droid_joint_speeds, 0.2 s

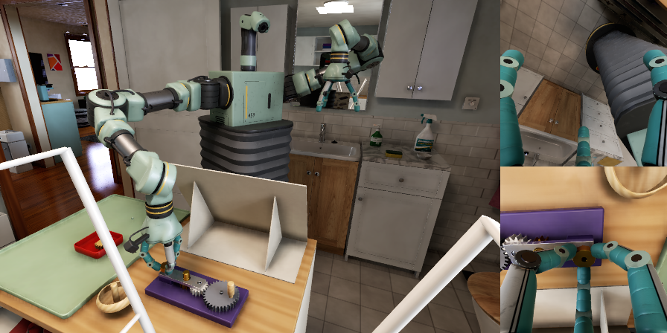R joints 82 79 -107 91 -114 77 -5, 393 -544 63, 0 0 -100, -100 7 0, 21, tips 0 -18 146, 16 9 146, -16 10 145. L joints 119 36 -85 120 -99 119 -44, 359 134 406, 0 0 -100, 0 -100 0, 142, tips 0 82 147, 71 -41 147, -71 -41 147. Torso joints 476. Base. Camera 941 -725 526, -73 59 -34, 62 78 2

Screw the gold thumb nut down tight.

[-0.13, 0.02, 0.16, 0.01, -0.03, 0.03, 2.23, 0.95, 0.000, 0.000, 0.000, 0.000, 0.000, 0.000, 0.000, 0.000, 0.000, 0.00, 0.00, 0.00, 0.00, 0.00, 0.00, 0.00, 0.00, 0.000, 0.000, 0.000, 0.000, 0.000, 0.000, 0.000, 0.000, 0.000, 0.000, 0.000, 0.000, 0.00]
